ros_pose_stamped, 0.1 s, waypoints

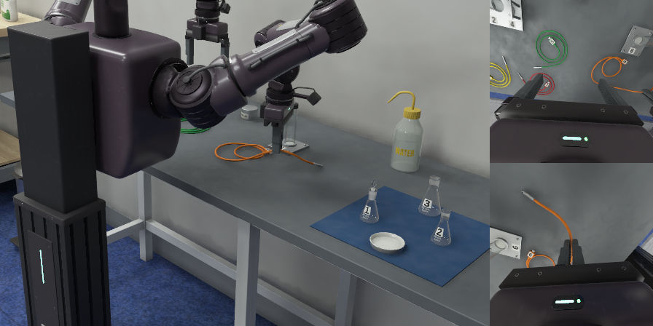R 413 -193 76, 0 0 -100, -95 -32 0, 4. L 508 118 212, 0 0 -100, 0 -100 0, 110. Camera -886 -1031 709, 74 53 -40, 60 -80 4
right_pose: {position: {x: 0.4128, y: -0.1931, z: 0.0761}, orientation: {x: -0.812, y: 0.583, z: 0.000, w: 0.001}}
right_gripper: {position: 0.0038}
left_pose: {position: {x: 0.5085, y: 0.1182, z: 0.2116}, orientation: {x: -1.000, y: 0.000, z: 0.001, w: 0.000}}
left_gripper: {position: 0.1100}

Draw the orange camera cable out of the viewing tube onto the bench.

right_pose: {position: {x: 0.3954, y: -0.1961, z: 0.0521}, orientation: {x: -0.826, y: 0.564, z: 0.002, w: 0.000}}
right_gripper: {position: 0.0000}
left_pose: {position: {x: 0.5085, y: 0.1182, z: 0.2119}, orientation: {x: -1.000, y: 0.000, z: 0.000, w: 0.000}}
